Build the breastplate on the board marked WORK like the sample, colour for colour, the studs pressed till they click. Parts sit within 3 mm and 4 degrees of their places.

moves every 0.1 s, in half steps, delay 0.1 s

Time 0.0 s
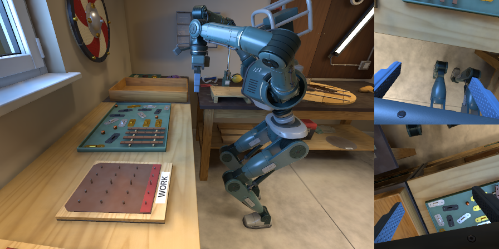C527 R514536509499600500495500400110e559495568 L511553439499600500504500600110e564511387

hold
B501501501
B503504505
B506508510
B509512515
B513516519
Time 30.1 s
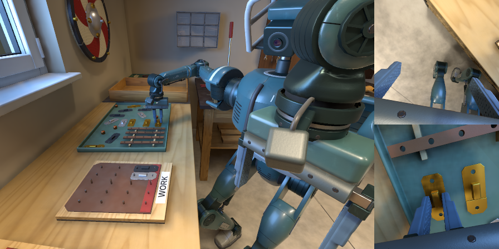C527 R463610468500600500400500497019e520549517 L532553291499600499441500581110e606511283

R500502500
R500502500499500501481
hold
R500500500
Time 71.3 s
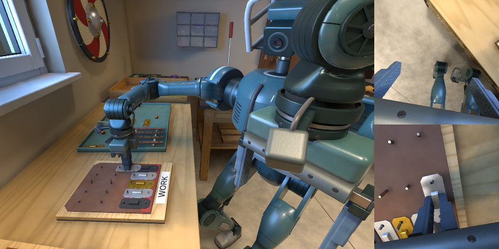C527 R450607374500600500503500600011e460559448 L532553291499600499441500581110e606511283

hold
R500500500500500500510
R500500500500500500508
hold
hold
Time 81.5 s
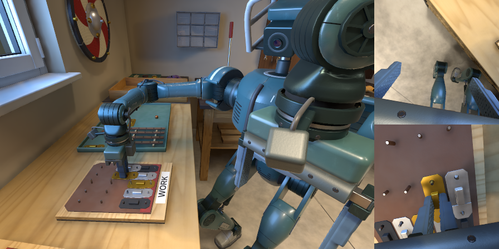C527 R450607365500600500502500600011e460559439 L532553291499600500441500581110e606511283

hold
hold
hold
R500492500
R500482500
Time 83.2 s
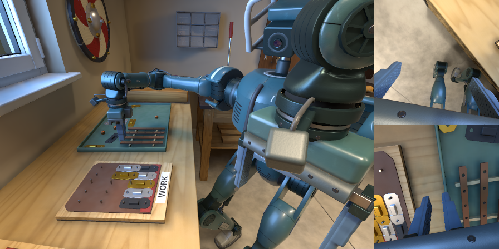C527 R439593404500600499490500600019e466555472 L532553291499600500441500581110e606511283

R467500609500492500500
R467500609503490500500
R469500607503490500500
R469500605500492500500
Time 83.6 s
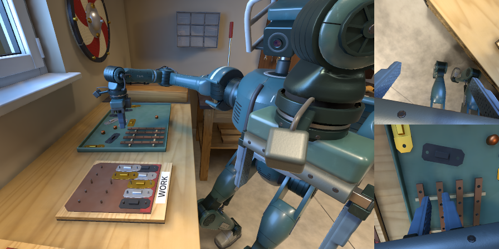C527 R432593427500600500483500599019e474555487 L532553291499600500441500581110e606511283

R467500609500492500500
R469500607500490500500
R467500609501490501500
R467500609501490501500
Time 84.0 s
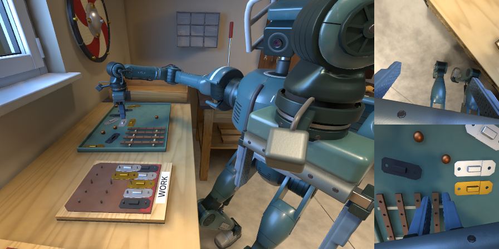C527 R425593450500600500477500597019e482554496 L532553291499600500441500581110e606511283

R467500609500490500500
R467500606500490500500
R469500607501490501500
R469500607501490501500
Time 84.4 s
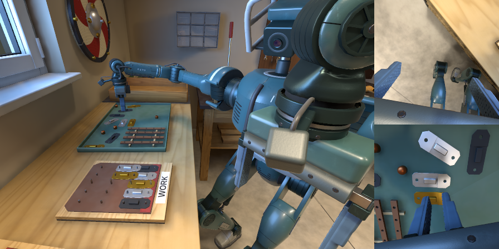C527 R419593473501600500470501595019e487553500 L532553291499600500441500581110e606511283

R467506609501492501500
R467514606501492501500
R469526596501490501500
R474538579501490501500
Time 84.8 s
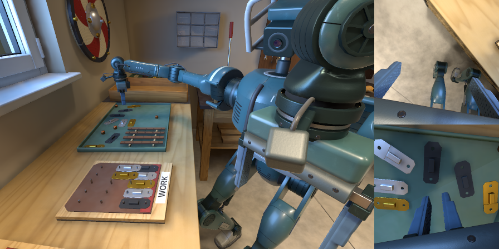C527 R412595496500600500464500593019e486553499 L532553291499600500441500581110e606511283

R483544554
R491542528501496501500
R496526507
R497508500500498500500
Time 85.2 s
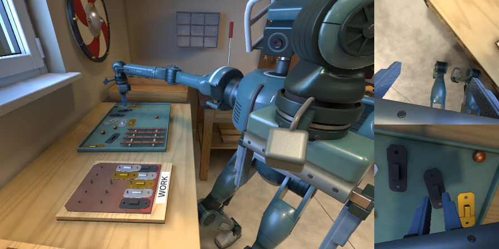C527 R409603508500600500460500591019e482555496 L532553291499600500441500581110e606511283

R499500499
hold
R501502499
R503508500
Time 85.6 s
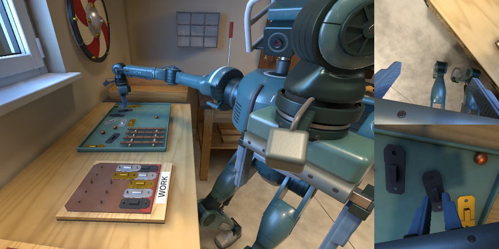C527 R408604508500600500459500591019e482555496 L532553291499600500441500581110e606511283

R503516497
R501522499
R501526499
R500520500
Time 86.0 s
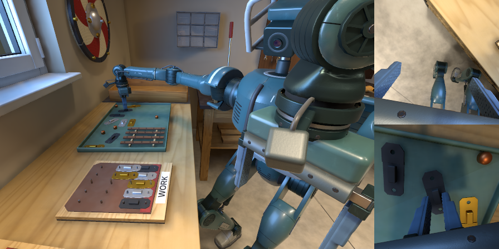C527 R409607508500600500459500591019e483555496 L532553291499600500441500581110e606511283

R500512500
R500506500
R500504500
hold
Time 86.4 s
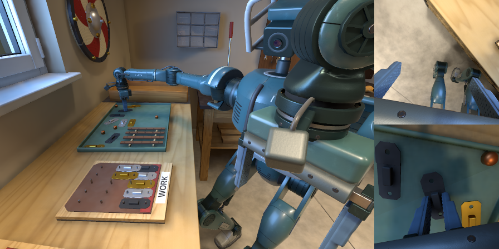C527 R409610508500600500459500591019e483556497 L532553291499600499441500581110e606511283

hold
R500500500500500500481
hold
hold
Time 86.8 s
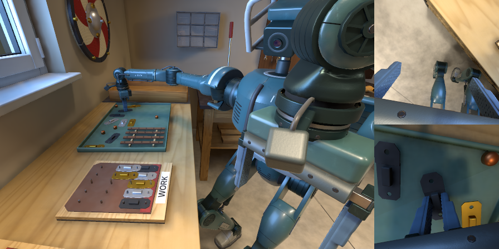C527 R409610508500600500459500591012e483556497 L532553291499600499441500581110e606511283

hold
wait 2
R500492500
R500480500
R499468499
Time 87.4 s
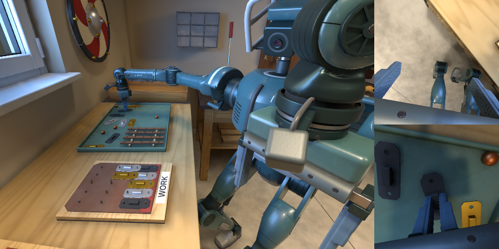C527 R409610508500600500459500591011e483556497 L532553291499600499441500581110e606511283

R500458497500498500500
R503452489500488500500
R506448477500476500500
R511454458500468500500
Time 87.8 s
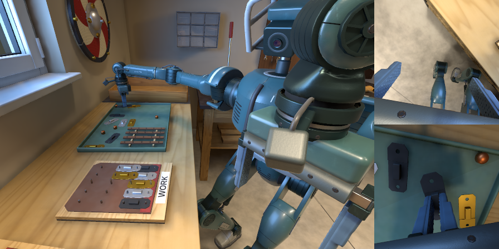C527 R409602507500600500456500590011e483555497 L532553291499600499441500581110e606511283

R517464438500464500500
R521476428501462499500
R521484422500462497500
R523492421499462499500
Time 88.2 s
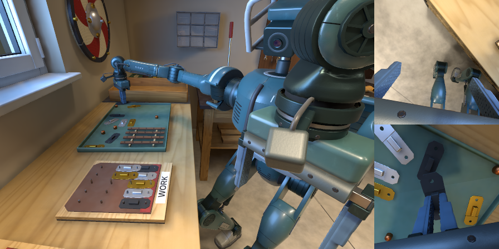C527 R412594495500600501434499576011e486553499 L532553291499600499441500581110e606511284

R523496421499462499500
R523498421499462499500
R521500419499462499500
R521502422497462500500
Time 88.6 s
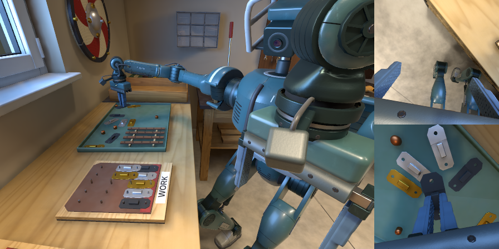C527 R417592479500600501416500554011e487553500 L532553291499600499441500581110e606511284

R521500422497462500500
R521500422500462500500
R521500419500462500500
R523500421499462499500
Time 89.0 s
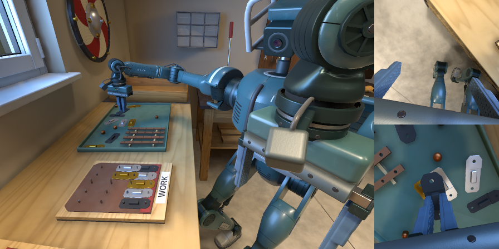C527 R422592460500600501403499526011e484554497 L532553291499600499441500581110e606511283

R523500421499460499500
R520500421500460500500
R520500421500462500500e472502472
R521500422500462500500e473502470
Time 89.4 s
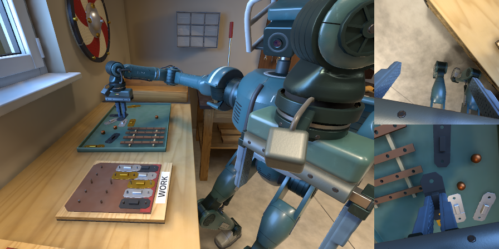C527 R426592445500600500400500500011e480555493 L532553291499600499441500581110e606511284

R521500422500462500500e473504467
R523500421499462499500e470504462
R520500421499462499500
R521500422500462500500
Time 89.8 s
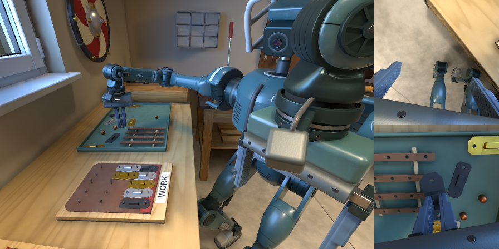C527 R431592426500600500405500469011e472556484 L532553291499600499441500581110e606511283

R521500422500462500500
R521500422499462501500
R520500421497462500500
R520500421499462499500
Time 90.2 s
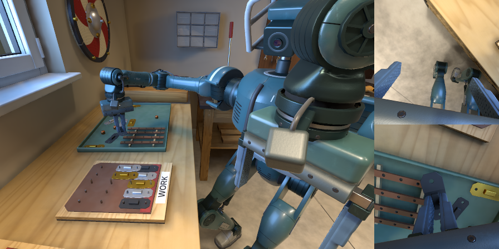C527 R435592412500600500415500447011e468557476 L532553291499600499441500581110e606511283

R521500422500462500500
R523500421500462500500
R523500421500462500500
R521500422500462500500
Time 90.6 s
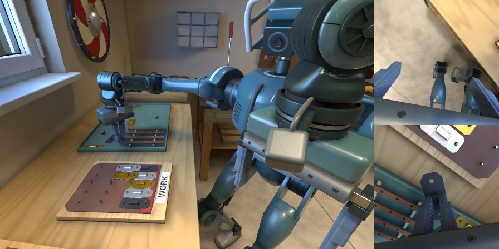C527 R439592395500600500433500425011e463558463 L532553291499600499441500581110e606511283

R521500422499462501500e487486439
R520502421497462500500e489474438
R520502421499462499500
R520508424500462500500
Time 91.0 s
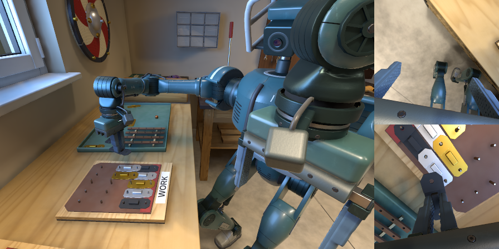C527 R444593378500600500457500410011e460556449 L532553291499600499441500581110e606511283

R521512425499462501500
R520520429499464501500
R517526438500468500500
R510530459500474500500
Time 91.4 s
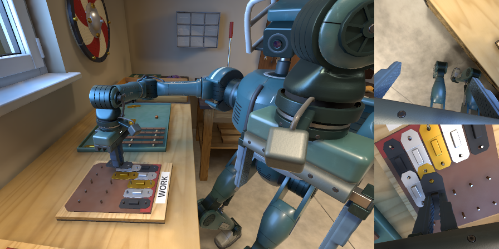C527 R448595362500600500483500401011e460556435 L532553291499600499441500581110e606511284

R506528480500482500500
R503518494499490499500
hold
hold
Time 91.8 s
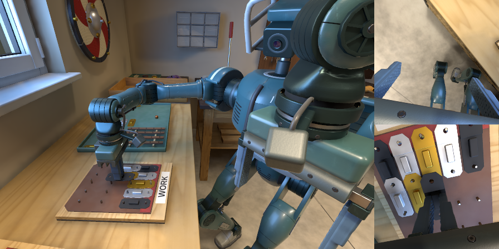C527 R450601356500600500498500400011e460558430 L532553291499600499441500581110e606511284

hold
R500502500
R500506500
R500512500
R500514500
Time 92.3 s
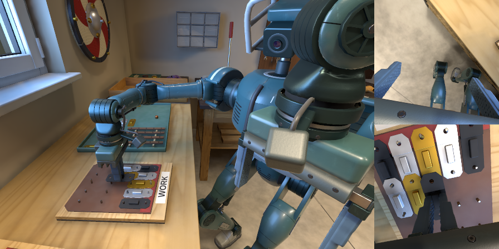C527 R450601356501600500498500400011e460558430 L532553291499600500441500581110e606511284

R500516500
R500516500
R499516501
R499516501
